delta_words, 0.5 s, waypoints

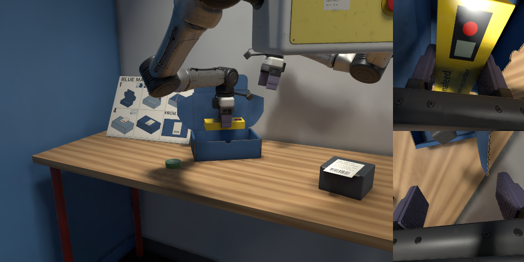R 269 178 1288, -21 98 -2, -11 0 99, 94. L 102 313 1251, -1 100 7, 10 7 -99, 54. Camera 437, -1 27 96, 100 2 0

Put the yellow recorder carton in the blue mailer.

R right 0 L left 1 down 32 away 9 close 10
